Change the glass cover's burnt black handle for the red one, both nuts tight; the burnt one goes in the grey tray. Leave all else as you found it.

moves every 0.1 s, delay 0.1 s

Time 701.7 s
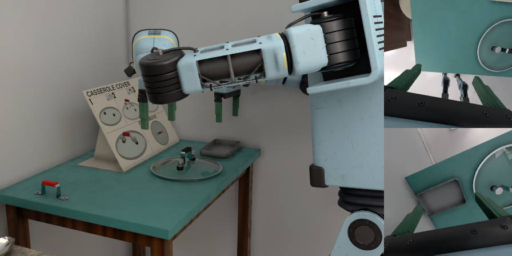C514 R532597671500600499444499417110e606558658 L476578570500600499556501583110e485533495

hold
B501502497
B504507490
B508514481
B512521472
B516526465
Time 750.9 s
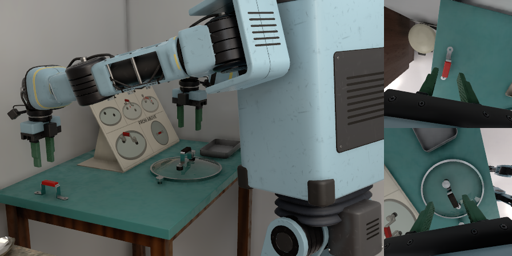C514 R497598640500600500581500442060e574551631 L393608577500600500545500589041e442539520

R502512505500517500500
R502511505501517500500
R502514505500517500500
R502517505500517500500
R502524504500514500500
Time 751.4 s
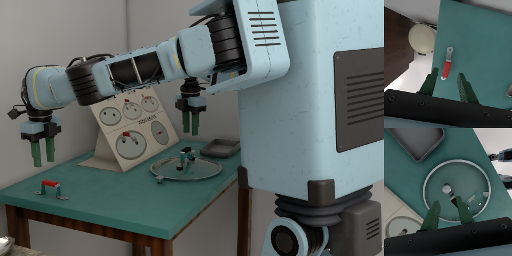C514 R498604643500600500561500421034e574554630 L393608577500600500545500589041e442539520

R501531503500510500500
R500531501500506500500
R500526500
R500518500
R500513500
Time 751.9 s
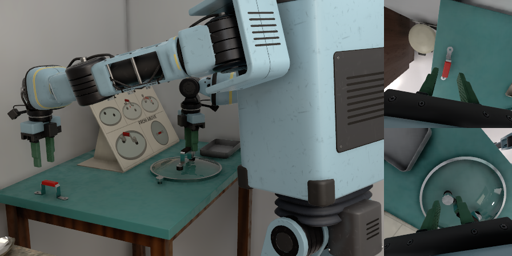C514 R499619644500600500547499412034e573559626 L393608577500600500545500589041e442539520

R500507500
hold
hold
R501500500500500500481
R502500501
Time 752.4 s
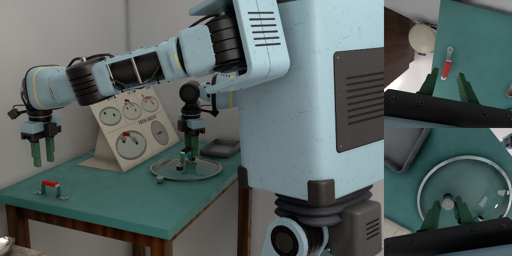C514 R499622644500600500547500412034e573560625 L393608577500600500545500589041e442539520

hold
R501501501500496500500
R501501501500477500500e501495505
R501501501500456500500
R501501501500446500500
